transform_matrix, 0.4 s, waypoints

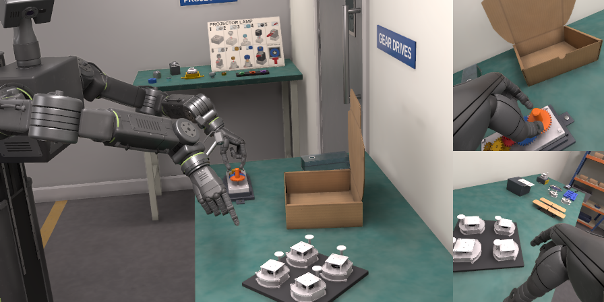R 609 -264 142, 36 16 -92, 40 -92 0, 59, tips 12 -9 104, 12 88 104, 6 36 62, -8 34 55, -18 33 50. L 547 163 91, 7 -40 -91, -98 -19 1, 13, tips 13 -21 104, 13 -57 106, 6 -37 58, -9 -34 53, -18 -33 47. Base. Camera 853 -1475 708, -19 93 -32, 98 17 -7
right matrix: 0.840 0.403 0.364 0.609 0.370 -0.915 0.159 -0.264 0.397 0.001 -0.918 0.142; gripper: 0.059; thumb: 0.012 -0.009 0.104; index: 0.012 0.088 0.104; middle: 0.006 0.036 0.062; ring: -0.008 0.034 0.055; little: -0.018 0.033 0.050
left matrix: 0.173 -0.983 0.067 0.547 -0.897 -0.185 -0.401 0.163 0.406 0.009 -0.914 0.091; gripper: 0.013; thumb: 0.013 -0.021 0.104; index: 0.013 -0.057 0.106; middle: 0.006 -0.037 0.058; ring: -0.009 -0.034 0.053; little: -0.018 -0.033 0.047
base: 0.000 0.000 0.000

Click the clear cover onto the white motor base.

right matrix: 0.840 0.402 0.363 0.609 0.370 -0.915 0.157 -0.264 0.396 0.002 -0.918 0.142; thumb: 0.012 -0.009 0.103; index: 0.013 0.087 0.104; middle: 0.006 0.037 0.062; ring: -0.009 0.034 0.055; little: -0.017 0.033 0.050
left matrix: 0.172 -0.983 0.066 0.495 -0.897 -0.184 -0.402 0.194 0.407 0.010 -0.913 0.102; index: 0.013 -0.057 0.105; middle: 0.006 -0.037 0.061; ring: -0.009 -0.034 0.055; little: -0.018 -0.033 0.050
